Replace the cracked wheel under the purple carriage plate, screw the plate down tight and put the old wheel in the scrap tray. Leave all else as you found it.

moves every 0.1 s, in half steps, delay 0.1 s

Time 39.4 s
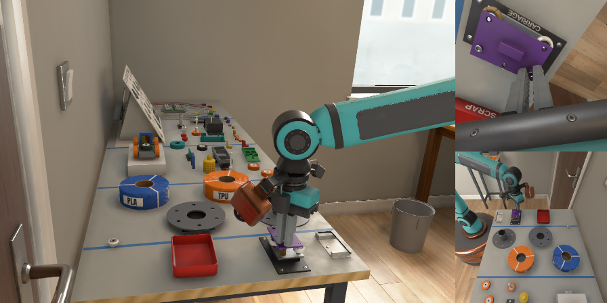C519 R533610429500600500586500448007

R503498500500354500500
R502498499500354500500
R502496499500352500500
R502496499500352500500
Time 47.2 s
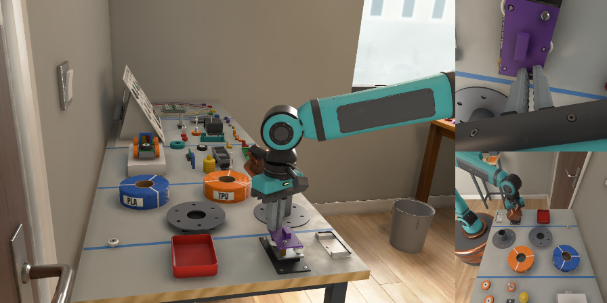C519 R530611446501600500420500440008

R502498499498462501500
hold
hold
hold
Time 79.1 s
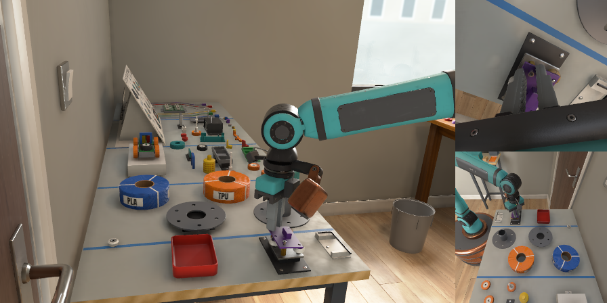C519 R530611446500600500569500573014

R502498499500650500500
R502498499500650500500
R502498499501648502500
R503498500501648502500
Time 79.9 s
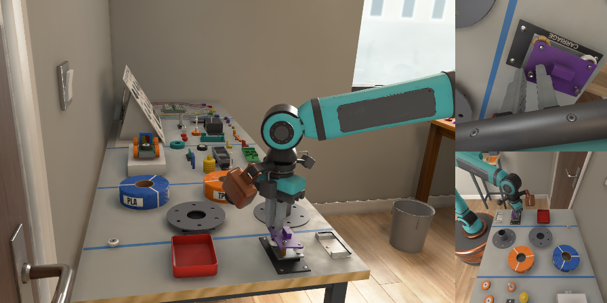C519 R530611446500600500566500424014

R503498500500648500500
R502498499501648502500
R502498499501648502500
R502498499501650502500
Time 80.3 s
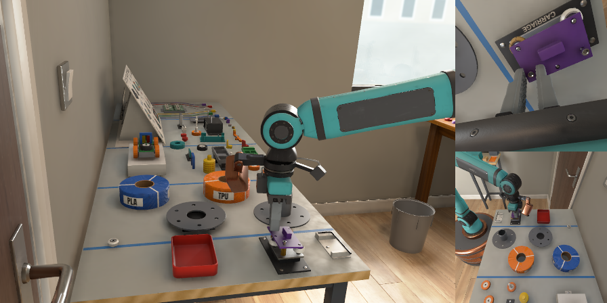C519 R530611446500600500488500401014

R502498499500650500500
R503498500500650500500
R502498499500648500500
R502498499502648499500
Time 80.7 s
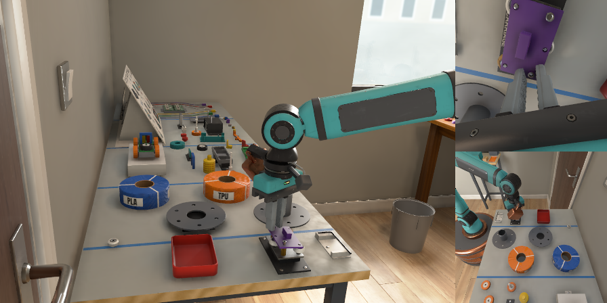C519 R530611446500600500418500443014

R502498499502648499500
R502498499500650500500
R502498499500650500500
R503496500500650500500
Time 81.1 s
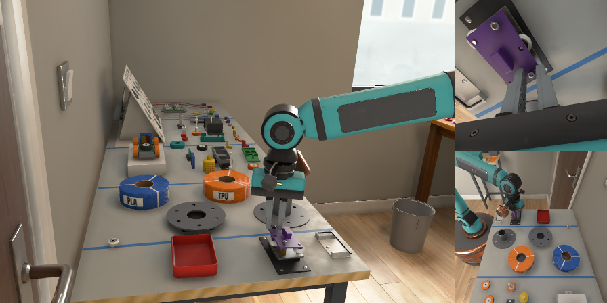C519 R530611446500600500403500523014

R503496500500648500500
R502498499500648500500
R502498499500640500500
R502498499500602500500
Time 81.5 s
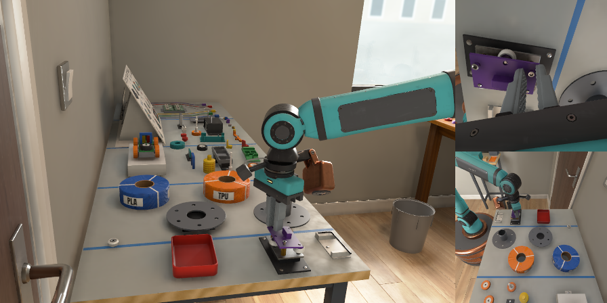C519 R530611446500600501452500588014

R502498499500558500500
hold
hold
hold
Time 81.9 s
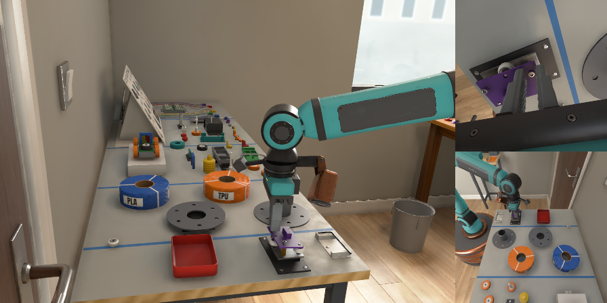C519 R530611446500600501495499600014

hold
R503496500498454501486
R503496500498406501500
R502496499500370500500
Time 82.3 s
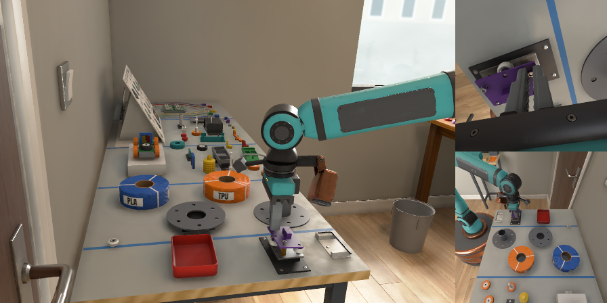C519 R530611446500600500484500599007

R502496499500356500500
R502496499500352500500
R502496499500350500500
R502496499500350500500
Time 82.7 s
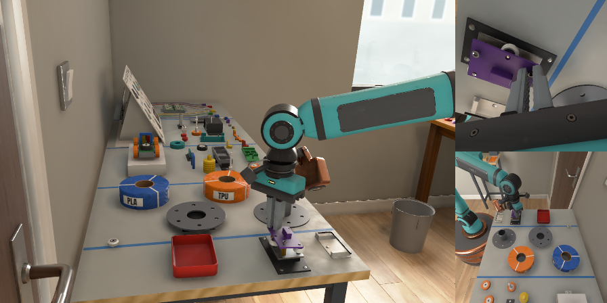C519 R530611446500600500418501558007

R502496499501352502500
R502496499501352502500
R502496499500352500500
R503496498500350500500
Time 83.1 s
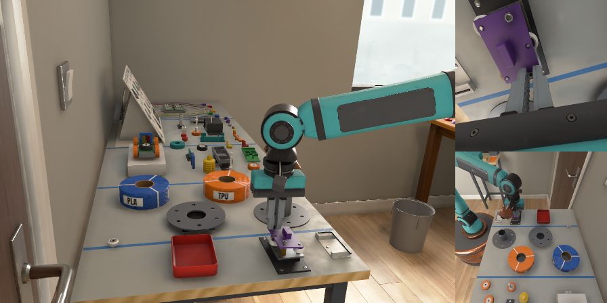C519 R530611446500600500402500478007

R503496498500350500500
R503496498498350501500
R503496498498352501500
R503496498500352500500
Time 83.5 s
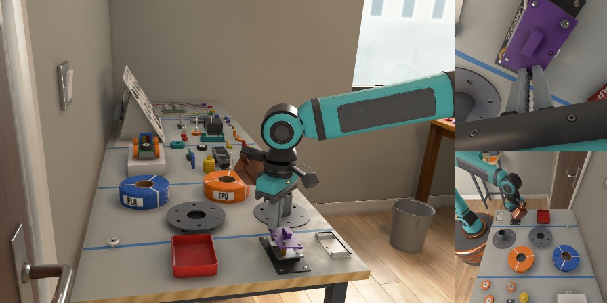C519 R530611446500600501451501413007

R503496498500352500500
R503496498499352498500
R503496498499350498500
R503496498499350498500
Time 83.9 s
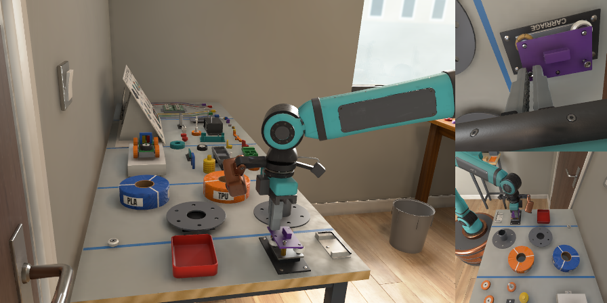C519 R530611446500600501522501402007

R503496498499350498500
R502496499499352498500
R503496500499352498500
R503496500499352498500
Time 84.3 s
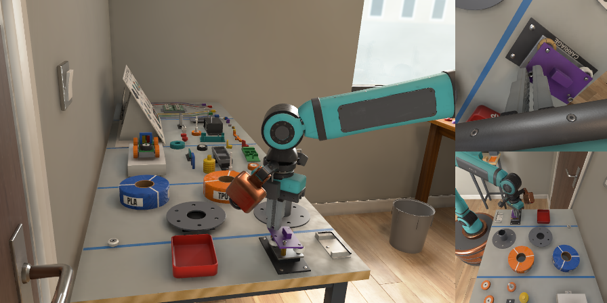C519 R530611446500600501587500451007

R503496500499350498500
R502496499500350500500
R502496499500350500500
R502496499500352500500
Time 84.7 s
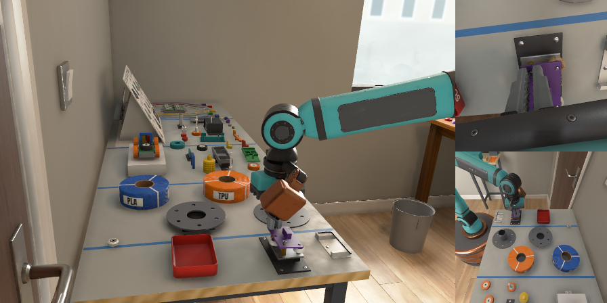C519 R530611446500600500591500542007

R502496499500360500500
R502496499500398500500
R502496499500450500510
R502496499500524500507
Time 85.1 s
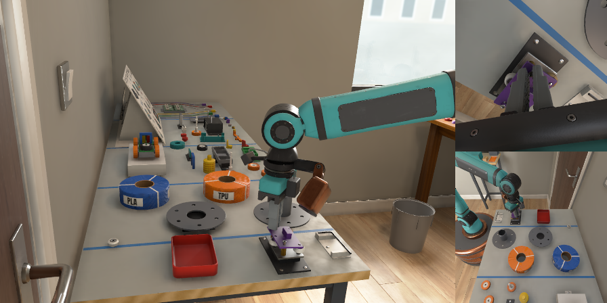C519 R530611446500600500545500589007

R502496499500584500500
R502498499500626500500
R503498500500642500500
R503498500500648500500
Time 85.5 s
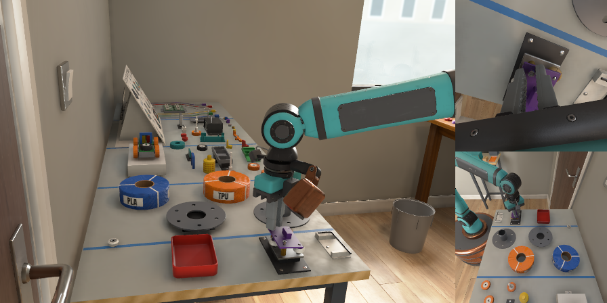C519 R530610446500600500569500572014

R503498500500648500500
R502498499500648500500
R502498499500648500500
R502498499500650500500
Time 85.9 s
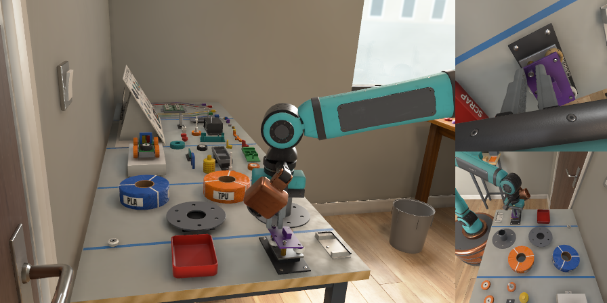C519 R530611446500600500599500488014

R502498499500650500500
R502498499501650502500
R502498499501648502500
R502498499501648502500
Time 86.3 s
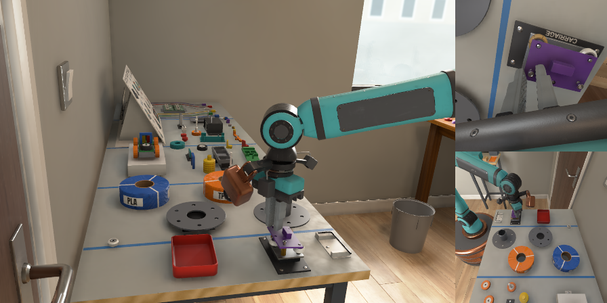C519 R530611446501600500565499424014

R502498499500648500500
R502498499500650500500
R503498500500650500500
R503498500500650500500
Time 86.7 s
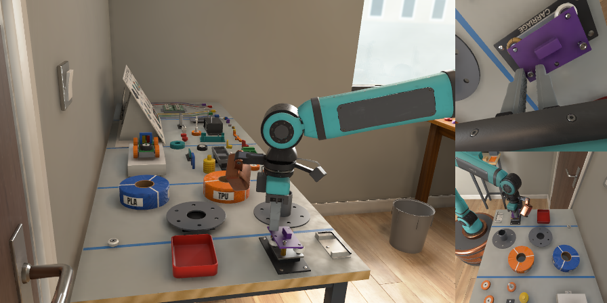C519 R530611446500600500477500403014

R503498500500648500500
R502498499500648500500
R502498499502648499500
R502498499502648499500
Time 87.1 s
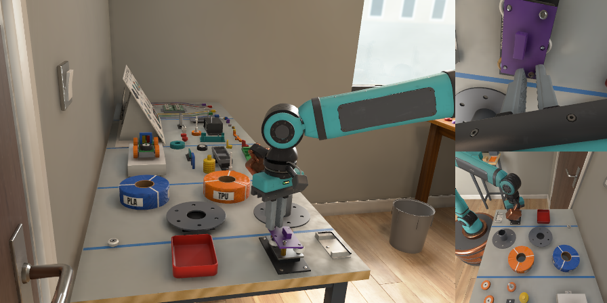C519 R530611446500600499412499452014

R502498499500650500500
R502498499500650500500
R502498499500650500500
R502498499499648498500
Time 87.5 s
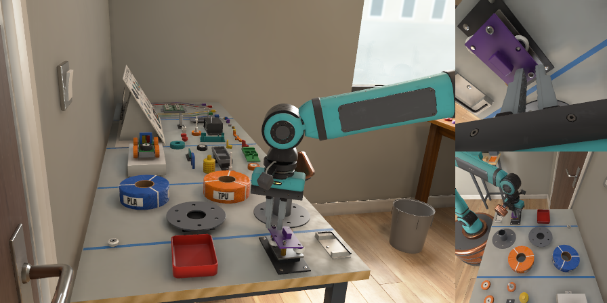C519 R530611446500600500406500533014

R502498499499648498500
R502498499500648500500
R502498499500642500500
R502498499500602500500
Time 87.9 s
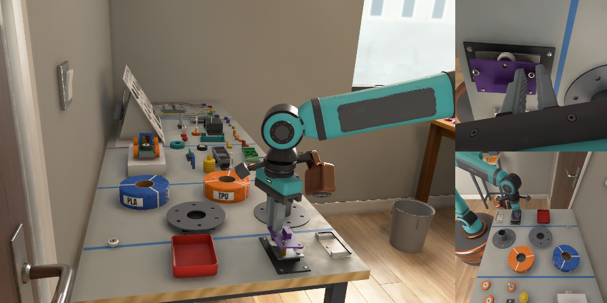C519 R530611446500600500461500592014

R503498500500558500500
hold
hold
R502496499
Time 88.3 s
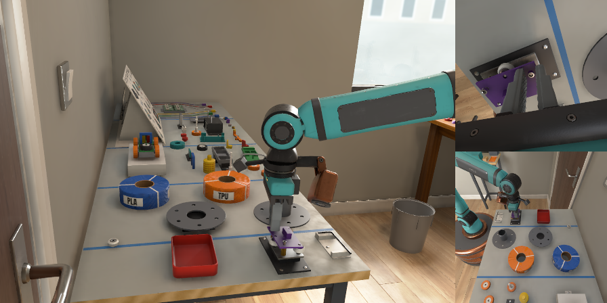C519 R530611446500600500495500600014

hold
R502496499500474500486
R502498499500430500500
R502498499500388500500
R502498499500364500500
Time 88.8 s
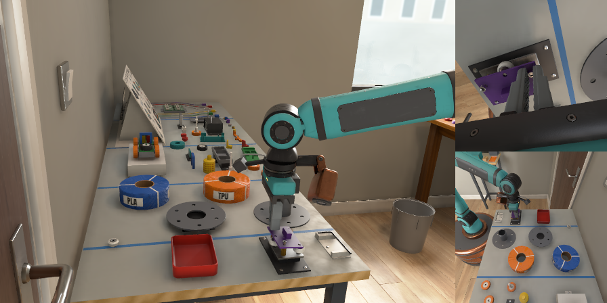C519 R530611446500600500482500598008

R502498499500354500500
R502498499500352500500
R502498499500352500500
R502498499500352500500
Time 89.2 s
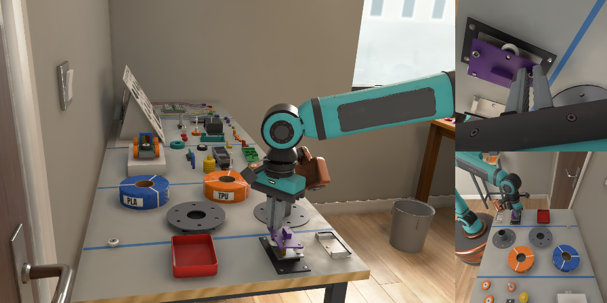C519 R530611446500600500418500557007

R502498499500352500500
R502498499498350501500
R502498499500350503500
R502498499500350503500
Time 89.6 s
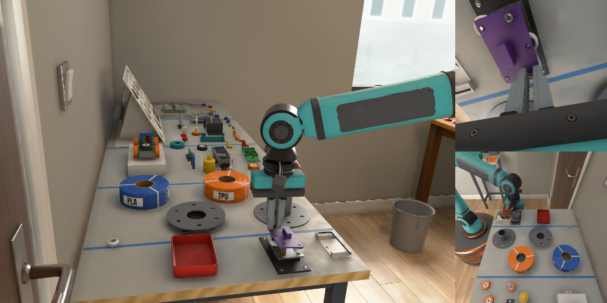C519 R530611446501600500402501478007

R502498499500352503500
R502498499500352500500
R503498498500352500500
R503498498500350500500
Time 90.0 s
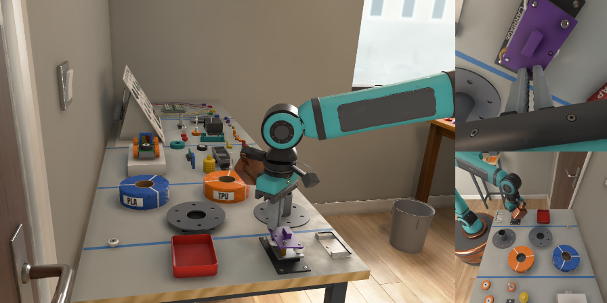C519 R530611446500600500451500413007

R502498499498350501500
R502498499498350501500
R502498499498352501500
R502498499500352500500
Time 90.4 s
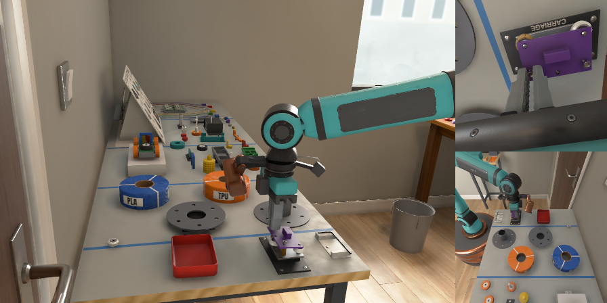C519 R530611446500600500523500403007

R502498499500352500500
R502498499500350500500
R502498499500350500500
R502496499500350500500
